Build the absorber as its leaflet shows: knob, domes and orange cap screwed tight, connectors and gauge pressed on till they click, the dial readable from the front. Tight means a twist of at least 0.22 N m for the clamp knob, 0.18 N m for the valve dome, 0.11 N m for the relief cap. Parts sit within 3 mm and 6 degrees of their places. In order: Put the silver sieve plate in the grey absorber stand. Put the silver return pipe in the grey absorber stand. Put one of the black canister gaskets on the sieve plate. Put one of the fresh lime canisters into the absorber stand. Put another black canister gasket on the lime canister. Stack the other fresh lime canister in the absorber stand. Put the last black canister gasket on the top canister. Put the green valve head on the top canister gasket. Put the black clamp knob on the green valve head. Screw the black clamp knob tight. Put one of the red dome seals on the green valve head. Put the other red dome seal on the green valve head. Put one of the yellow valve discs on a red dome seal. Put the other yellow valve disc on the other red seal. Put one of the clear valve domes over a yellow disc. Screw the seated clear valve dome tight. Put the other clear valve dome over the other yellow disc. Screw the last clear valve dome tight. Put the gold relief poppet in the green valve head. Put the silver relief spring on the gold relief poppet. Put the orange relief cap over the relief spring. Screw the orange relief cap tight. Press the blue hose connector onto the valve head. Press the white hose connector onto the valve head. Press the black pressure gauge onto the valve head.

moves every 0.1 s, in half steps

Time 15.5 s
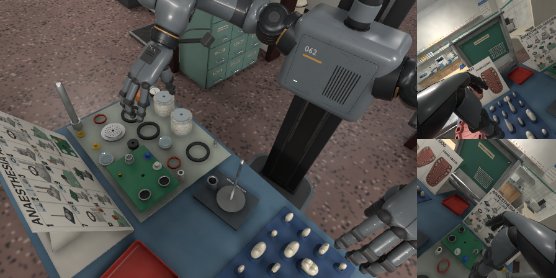C552 R477615372500600499437499423096t517487622i529606623m506607625r482607621e492591477 L571608294477597503574516565084t517503624i528404625m506401625r483402621e666628317

L489534523502520528500t500497500i500505500m500505500r500505500
L489542523502520528500t500497500i500505500m500505500r500505500
L491548522502518528500t500497500i500504500m500505500r500505500
L491550522502518528500t500497500i500504500m500505500r500505500
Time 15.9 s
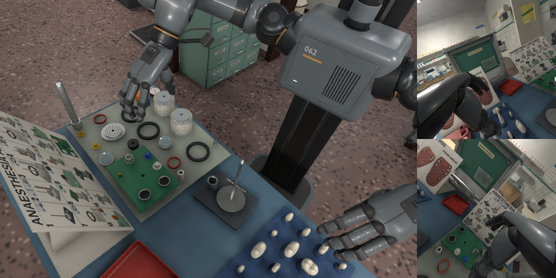C552 R477615372500600499437499423096t517487622i529606623m506607625r482607621e492591477 L568617299458590509578531554074t517499624i528409625m506407624r483408621e670643327

L491552522501518526500t500497500i500505500m500505500r500505500
L492542517500516520500t500497500m500505500r500505500
L494528512502510514500t499497500i500505500m500505500r500505500
L496514506502506508500t499497500i500505500m500505500r500505500
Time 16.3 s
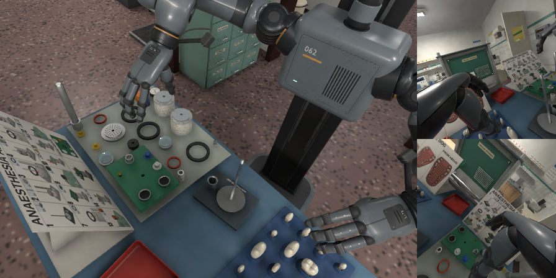C552 R477615372500600499437499423096t517487622i529606623m506607625r482607621e492591477 L567625303446583515578542546067t517496624i527413625m506413625r484413621e673654338

L497504504501502502500t500497500i500505500m500505500r500505500
L500500500t500497500i500505500m500505500r500505500
Lt500497500i500505500m500505500r500505500
Lt500497500i500505500m500505500r500505500
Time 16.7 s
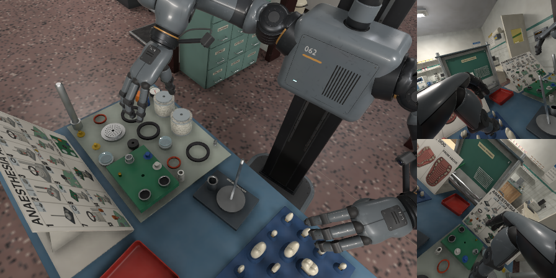C552 R477615372500600499437499423096t517487622i529606623m506607625r482607621e492591477 L566626303445582516577544546056t517493624i527420625m506419625r484420621e673655338

Lt500497500i500505500m500505500r500505500
Lt500496500i500505500m500505500r500505500
Lt500496500i500505500m500505500r500505500
Lt500496500i500505500m500505500r500505500
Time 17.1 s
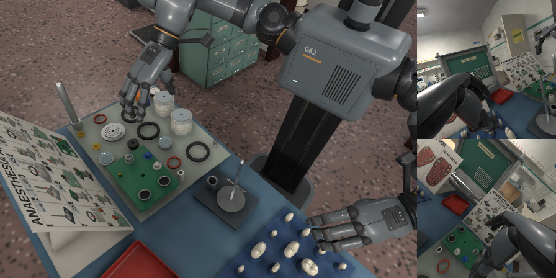C552 R477615372500600499437499423096t517487622i529606623m506607625r482607621e492591477 L566626303445582516578544546046t517489624i526426625m506425625r485426621e673655338

Lt500495500i500505500m500505500r500505500
R504500498499500498500 Lt500495500i500505500m500505500r500505500
R510500493495502494500 Lt500495500i500505500m500505500r500505500
R518500487489504485500 Lt500494500i500505500m500505500r500505500
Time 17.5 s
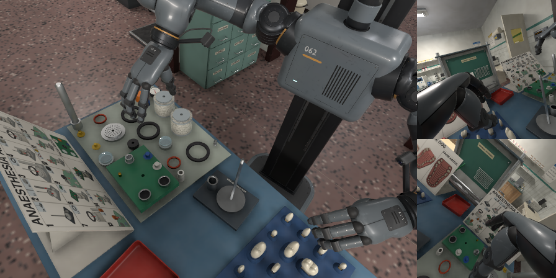C552 R478615371502600498436499423096t517487622i529606623m506607625r482607621e492592477 L566626303445582516578544546035t517483624i525432625m506432625r486432621e673655338

R530498479483506477500 Lt500494500i499505500m500505500r500505500
R539496470477508469500e502504508 Lt500494500i499505500m500505500r500505500
R547490464470512459500e503504505 Lt500494500i499505500m500505500r500505500
R553482462466516447500e502508510 Lt500494500i499506500m500505500r500505500
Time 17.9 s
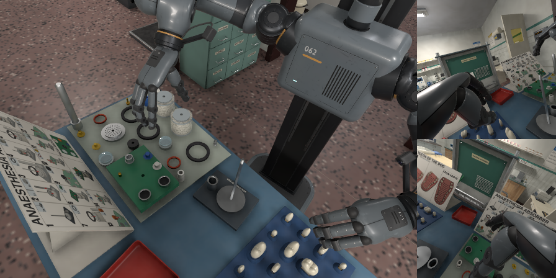C552 R487613364524595480432502427096t517487622i529606623m506607625r482607621e492593478 L566626303445582516578544546022t517477624i525438625m506438625r486438621e673655338

R556470460463520436500e503510512 Lt500494500i499506500m500505500r500505500
R554456459461526426500e503514512 Lt500493500i499506500m500505500r500505500
R547442458460530415500e504512514 Lt500493500i499506500m500505500r500505500
R532430460459534404500e505512515 Lt500493500i499506500m500505500r500505500
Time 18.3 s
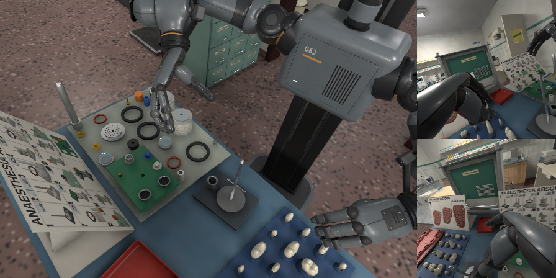C552 R498605355557568453425518436096t517487622i529606623m506607625r482607621e493595480 L566626303445582516578544546010t517470624i524444625m506443625r487443621e673655338

R509418467460540393500e506516517 Lt500493500m500505500r500505500
R482412475463544380500e506518517 Lt500493499
R448414485465548370500e507518519 Lt500493499i500501499
R413426494466550363500e509512518 Lt500496499i500502499m500501499
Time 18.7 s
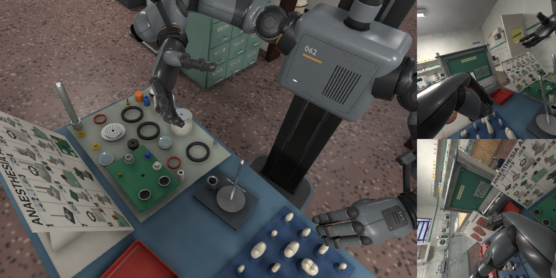C552 R496582347559484421446566447096t517487622i529606623m506607625r482607621e494598483 L566625303445582516578544546000t517462624i524449625m506448625r487448621e673655338

R380448508466552357500e509514520 Lt501489496i500506497m500503498
R354480523468556352500 Lt501494498i500502499m500502499
R337518539466558348500 Lt501495499i500500499m500501500
R334544556462560350500 Lt501496499
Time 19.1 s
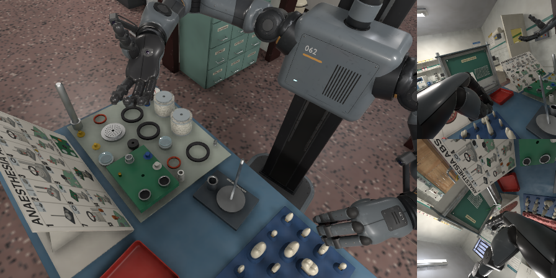C552 R468574351488440421501580440096t517487622i529606623m506607625r482607621e496601487 L566626303445582516578544546000t516461623i524451624m506450624r487448621e673655339

R345554569459558356500 Lt501496499i500499500
R364556577451556364500 Lt501497499
R384564581445556369500
R403578585442556373500e503524507
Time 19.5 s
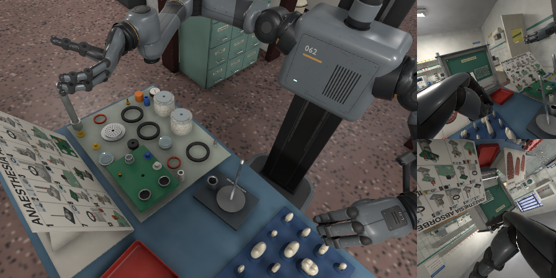C552 R430589370407487465532520407096t517487622i529606623m506607625r482607621e497606490 L566626303445582516578544546000t516462624i524451624m506450624r487449621e673655339

R427590583443556379500e508516512
R449594579446558386500e506520508
R471594574450558395500e505520506 Li500498500
R489592565454558402500e505518506 Li500498500
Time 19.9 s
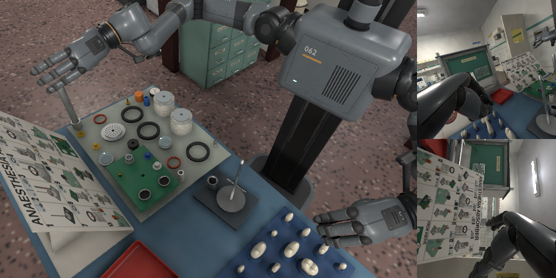C552 R419609386415552492492473404096t517487622i529606623m506607625r482607621e499610492 L566625303445582516578544546000t516462624i524451624m506450624r487449621e673655338

R500582557456556410500e505516506 Li500498500
R510574550462552419500e510518511 Li500498500
R519564544468550427500e509516509 Li500498500
R524552537474546435500e504510505 Li500498500
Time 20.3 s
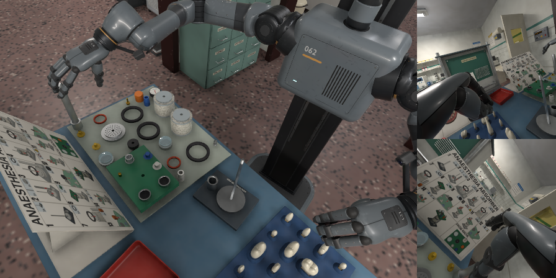C552 R422630399468594493431471433096t517487622i529606623m506607625r482607621e501614494 L566625303445582516578544546000t516462624i524451624m506450624r487449621e673655338

R525544530478540444500e505508506 Li500498500
R523536525482536453500e504508505 Li500498500
R521528521488530459500e504506505 Li500498500
R518520516491522467500e504504505 Li500498500
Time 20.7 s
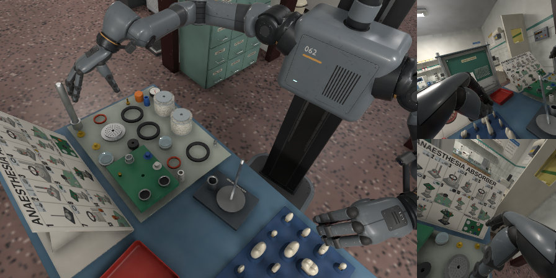C552 R429639405501598482409494458096t517487622i529606623m506607625r482607621e502616496 L566626303445582516578544546000t516462624i524451624m506450624r487449621e673655338

R514514511493516477500 Li500498500
R510510506496510486500 Li500498500
Li500498500
Li500498500
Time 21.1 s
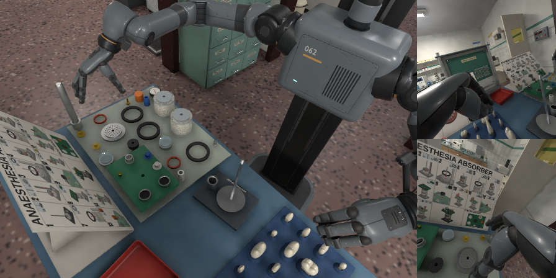C552 R431641406511597478406504466096t517487622i529606623m506607625r482607621e502617496 L566626303445582516578544546000t516462624i524451624m506450624r487449621e673655338

R500498500502500499500 Lt500497499i500498500
Li500498500
R500500500 Li500498500
Li500498500
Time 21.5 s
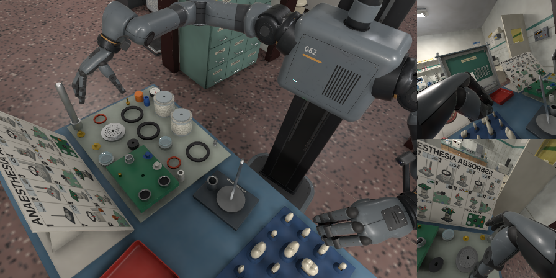C552 R431641406512597479406504466096t517487622i529606623m506607625r482607621e502617496 L566626303445582516578544546000t516462624i524451624m506450624r487449621e673655338

R500506500 Li500498500
R500516500 Li500498500
R500536500 Li500498500
R500562500 Li500498500
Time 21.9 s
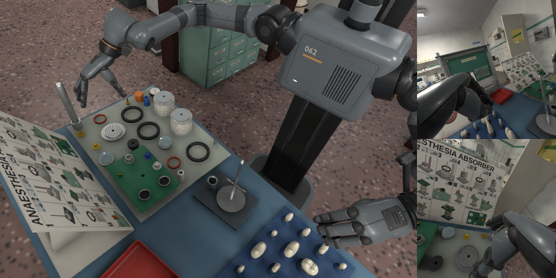C552 R431647406512597479406504466096t517487622i529606623m506607625r482607621e503618496 L566626303445582516578544546000t516462624i524451624m506450624r487449621e673655338

R500580500 Li500498500
R500586500 Li500498500
R500574500 Li500498500
R502552499 Li500498500
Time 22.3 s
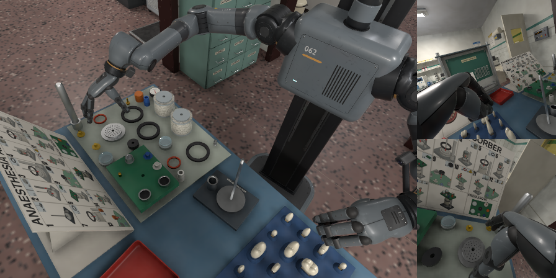C552 R431663406512597479406504466096t517487622i529606623m506607625r482607621e505625496 L566626303445582516578544546000t516462624i524451624m506450624r487449621e673655338

R502526499 Li500498500
R500510500 Li500498500
Li500498500
Li500498500
Li500498500
Rm500499500 Li500498500
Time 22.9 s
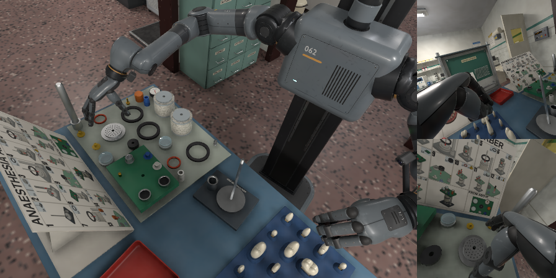C552 R431666406512597479406504466096t517487622i529606623m506607625r482607621e505627496 L566626303445582516578544546000t516462624i524451624m506450624r487449621e673655338

Rm500488501r501494501 Li500498500
Rm500457489r503467498 Li500498500
Ri500499500m500442465r505439475 Li500498500
Rm500454455r504444454 Li500498500
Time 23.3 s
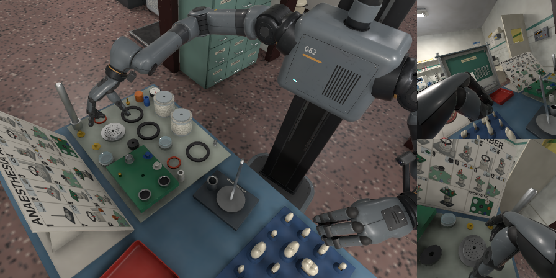C552 R431666406512597479406504466077t517487622i529605624m506556604r486559610e505627496 L566626303445582516578544546000t516462624i524451624m506450624r487449621e673655338

Rm500478465r502468450 Li500498500
Rm500494484r500491471 Li500498500
Rm500498493r500498491 Li500498500
Rm500499495r500499495 Li500498500
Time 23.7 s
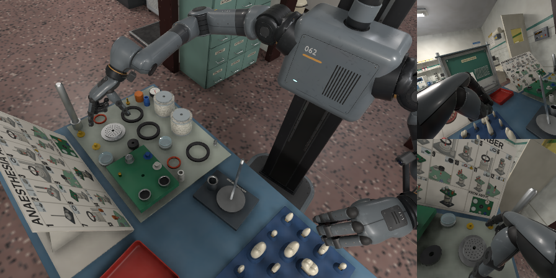C552 R431666406512597479406504466071t517487622i529605624m506544578r487540571e505627496 L566626303445582516578544546000t516462624i524451624m506450624r487449621e673655338

R502504499t500505501i499494501r500500496e499494503 Li500498500
R505510496 Li500498500
R505520491 Li500498500
R505534487t500503501i500499501 Li500498500
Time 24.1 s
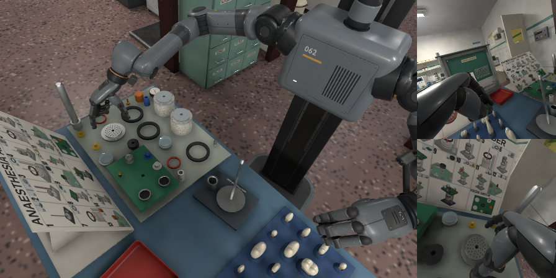C552 R432668405512597479406504466063t517492623i528599625m506544575r487540567e505627496 L566626303445582516578544546000t516462624i524451624m506450624r487449621e673655338

R504542489 Li500498500
R502542495 Li500498500
R500534500i500499500 Li500498500
R501524502 Li500498500
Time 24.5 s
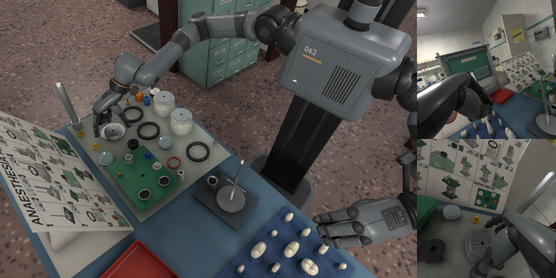C552 R432677403512597479406504466061t517494624i528599625m506544575r487540567e506631494 L566626303445582516578544546000t516462624i524451624m506450624r487449621e673655338

R503516501 Li500498500
Li500498500
R500504500 Li500498500
Li500498500
Li500498500
Li500498500
Li500498500
Li500498500
R500502500 Li500498500
R500500500t500505500i500495500 Li500498500
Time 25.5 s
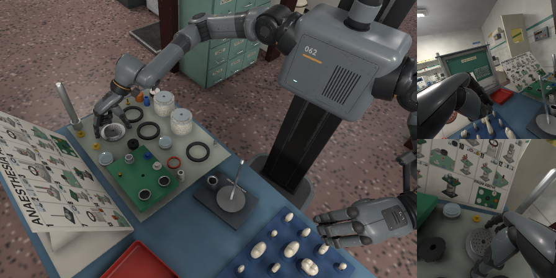C552 R432679404511597479406504466061t517494624i528599625m506544575r487540567e506632494 L566626303445582516578544546000t516462624i524451624m506450624r487449621e673655338

Rt500510500i499490500 Li500498500
R500500500500500500500t500511500i499488500 Li500498500
Rt500502500i500499500 Li500498500
Rt500502501i500496501m500500499r500500499 Li500498500
Rt500507501i499492501m500500497r500500497 Li500498500
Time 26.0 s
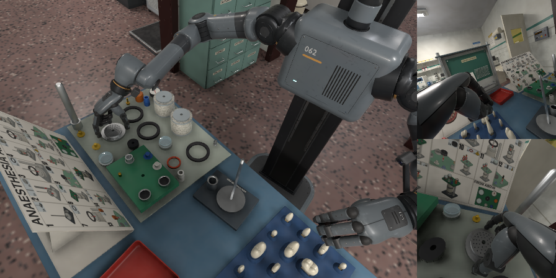C552 R432678403511597479406503466052t517500624i528593625m506544575r487540567e506632494 L566626303445582516578544546000t516462624i524451624m506450624r487449621e673655338

Li500498500
Ri499491501m500500497r500500497 Li500498500
Rt501507501m500500497r500500497 Li500498500
Rm500500497r500500497 Li500498500
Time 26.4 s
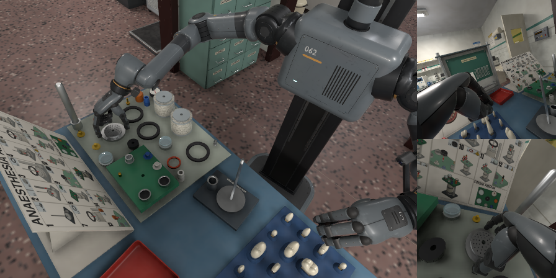C552 R432678403511597479406503466050t517501624i528592625m506544572r487540563e506632494 L566626303445582516578544546000t516462624i524451624m506450624r487449621e673655338

Rm500500497r500500497 Li500498500
R500500500t501508500m500500497r500500497 Li500498500
R500492500 Li500498500
R500480500m500500497r500501497 Li500498500
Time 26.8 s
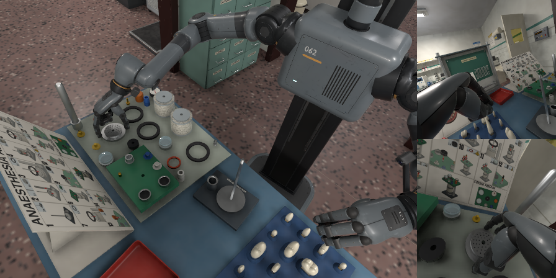C552 R432678403511597479406504466050t517502624i528592625m506544568r487540560e506631494 L566626303445582516578544546000t516462624i524451624m506450624r487449621e673655338

R500464500 Li500498500
R500460500t500505500i500494499m500500497 Li500498500
R500464500t500504500i500495499m500501498r500501499 Li500498500
R500474500t499498499i500503499m500500510r500499509 Li500498500
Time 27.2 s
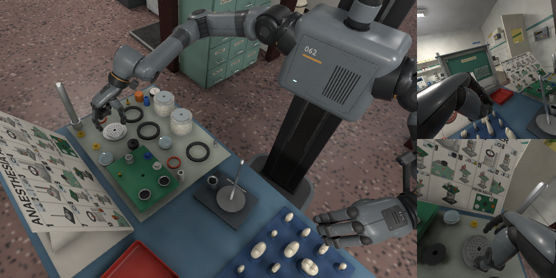C552 R432671404511597479406504466037t518509624i527582626m506544565r487541557e505628495 L566626303445582516578544546000t516462624i524451624m506450624r487449621e673655338

R500488500i500504499m500500507r500499507 Li500498500
Ri500504500m500500506 Li500498500
Rm500500504r500500504 Li500498500
R500498500t500495500i501505500m500500503r500500503 Li500498500
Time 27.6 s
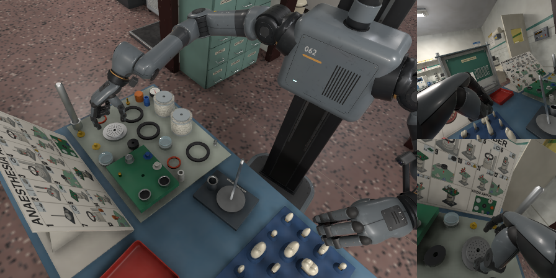C552 R432669404511597479406504466041t517507623i527585625m506544572r487540564e505628495 L566626303445582516578544546000t516462624i524451624m506450624r487449621e673655338

R500492500t500490500i501510500 Li500498500
R500488500t500487500i501513500 Li500498500
R500488500i501509500 Li500498500
R500490500 Li500498500
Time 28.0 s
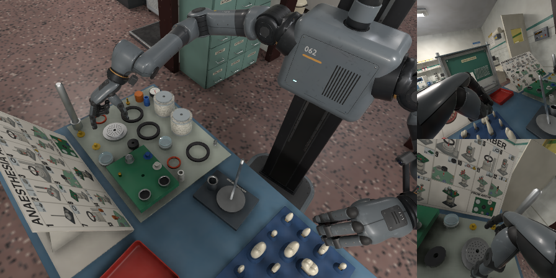C552 R432667404511597479406504466060t517495623i528598625m506544575r487540567e505627495 L566626303445582516578544546000t516462624i524451624m506450624r487449621e673655338

Li500498500
Li500498500
Li500498500
Li500498500
Li500498500
Li500498500
Li500498500
Li500498500
R503502501 Li500498500
R504510503 Li500498500
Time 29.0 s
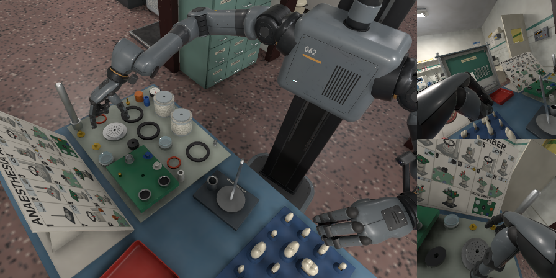C552 R433667404511597479406504466062t517493623i528599625m506544575r487540567e505627495 L566626303445582516578544546000t516462624i524451624m506450624r487449621e673655338

R505522502 Li500498500
R505536502 Li500498500
R505542502 Li500498500
R503540501 Li500498500
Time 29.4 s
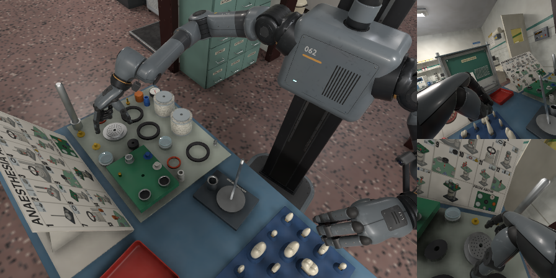C552 R434673404511597479406504466062t517493623i528599625m506544575r487540567e506630496 L566626303445582516578544546000t516462624i524451624m506450624r487449621e673655338

R500532500 Li500498500
R500524500 Li500498500
R501516502 Li500498500
Li500498500
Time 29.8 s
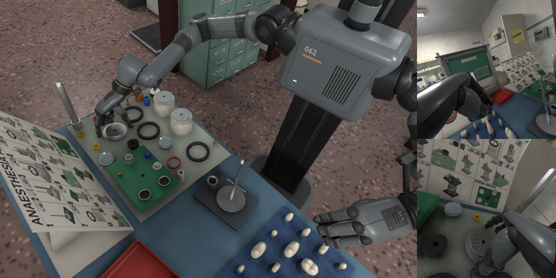C552 R434679404511597479406503466062t517493623i528599625m506544575r487540567e507632495 L566626303445582516578544546000t516462624i524451624m506450624r487449621e673655338

Li500498500
Li500498500
Li500498500
Li500498500
Li500498500
R500502500 Li500498500
Ri500499500 Li500498500
Rt500506500i499494500 Li500498500
Rt500512500i499489500 Li500498500
Rt500512500i499487500 Li500498500
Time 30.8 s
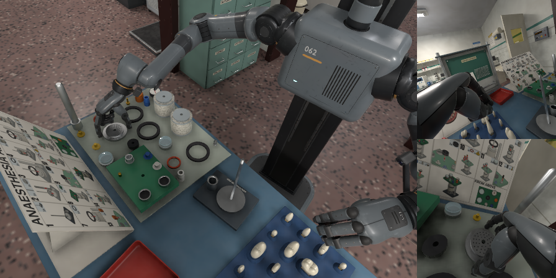C552 R434679404511597479406503466052t517501624i528594625m506544575r487540567e507632495 L566626303445582516578544546000t516462624i524451624m506450624r487449621e673655338

R500502500t500503501i500495501r500500499 Li500498500
Rt500505501i499493501m500500498r500500498 Li500498500
Rt500508501i499490501m500500497r500500497 Li500498500
Rr500500497 Li500498500
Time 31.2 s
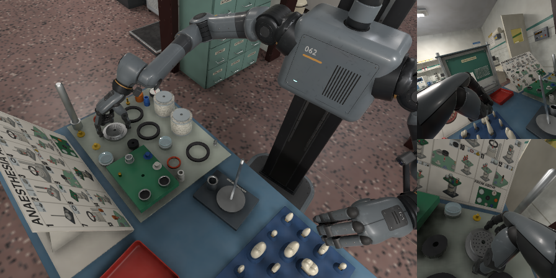C552 R434678404511597479406503466050t516502624i528592625m506544572r487540565e507632495 L566626303445582516577544546000t516462624i524451624m506450624r487449621e673655338

Rm500500497r500500497 Li500498500
Rt501509501m500500497r500500497 Li500498500
Rm500500497r500500497 Li500498500
Rm500500497r500500497 Li500498500
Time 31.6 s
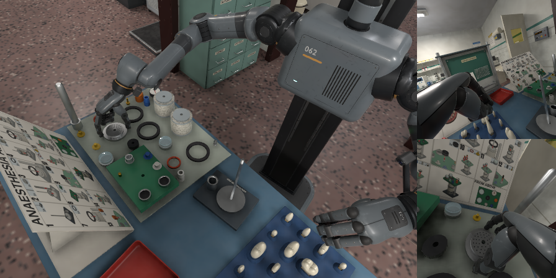C552 R434678404511597479406503466049t516502624i528592625m506544569r487540561e507632495 L566626303445582516577544546000t516462624i524451624m506450624r487449621e673655338

R500500500 Li500498500
R500494500t501508500m500500497r500501497 Li500498500
R500480500 Li500498500
R500464500m500500497 Li500498500
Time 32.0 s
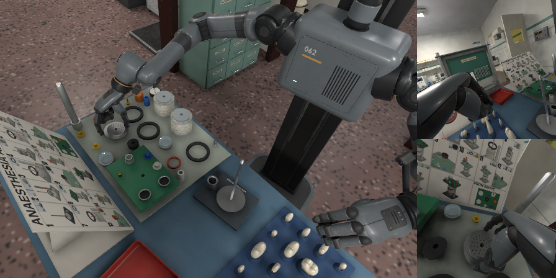C552 R433676404511597479406504466041t517507624i527586625m506544566r487541558e507631495 L566626303445582516578544546000t516462624i524451624m506450624r487449621e673655338

R502460499t500507500i499492500r500501499 Li500498500
R502462499t500507499i499493499m500501498r500501499 Li500498500
R500476500t500496499i500502499m500500510r500499509 Li500498500
Rt500495500m500500507r500499506 Li500498500
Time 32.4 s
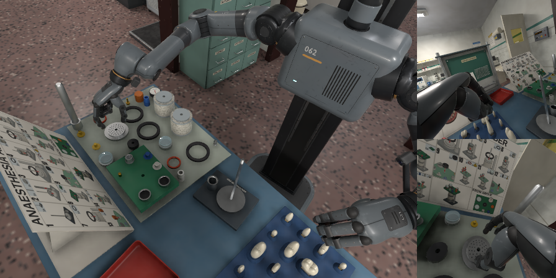C552 R434669404511597479406504466035t517511624i527581625m506543569r487541561e506629496 L566626303445582516578544546000t516462624i524451624m506450624r487449621e673655338

Rt500494500m500500506r500499506 Li500498500
Ri500503500m500500504r500500504 Li500498500
R500498500t500497500i500504501 Li500498500
R500492500t500491500i501509501m500500503 Li500498500
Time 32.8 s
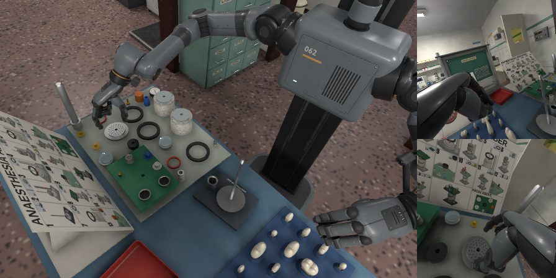C552 R434669404511597479406504466042t517507624i527586625m506543574r487540566e506629496 L566626303445582516578544546000t516462624i524451624m506450624r487449621e673655338

R500486500t500487500i501513500 Li500498500
R500486500 Li500498500
R500488500 Li500498500
Li500498500
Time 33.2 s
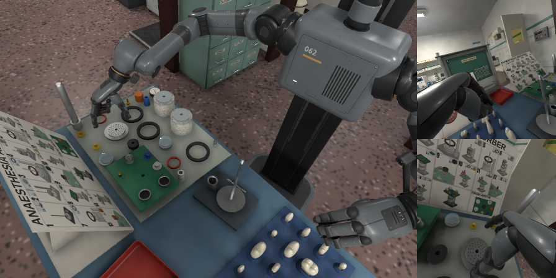C552 R433666404511597479406504466061t517494624i528599625m506544575r487541567e506628496 L566626303445582516578544546000t516462624i524451624m506450624r487449621e673655338

Li500498500
Li500498500
Li500498500
Li500498500
Li500498500
Li500498500
Li500498500
R503502501 Li500498500
R503510501 Li500498500
R504520503501500497500 Li500498500
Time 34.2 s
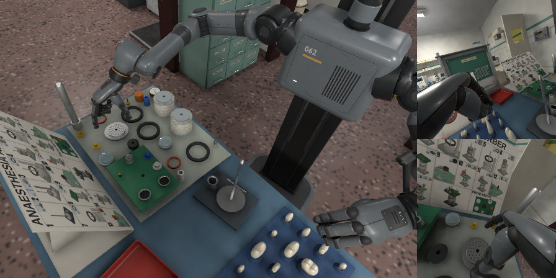C552 R434668404512597479406504466061t517494624i528599625m506544575r487541567e506628496 L566626303445582516578544546000t516462624i524451624m506450624r487449621e673655338

R506536504 Li500498500
R505542502501500497500 Li500498500
R503542501 Li500498500
R500534500 Li500498500
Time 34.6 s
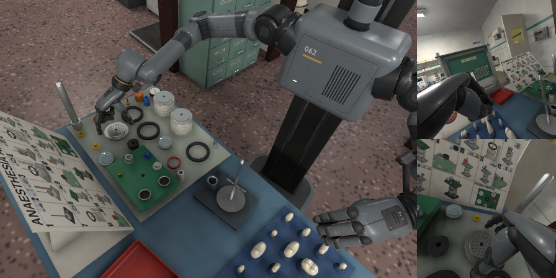C552 R435676405513597480406506466061t517494624i528599625m506544575r487541567e507631496 L566626303445582516578544546000t516462624i524451624m506450624r487449621e673655338

R500526500 Li500498500
R502516499 Li500498500
Li500498500
Li500498500
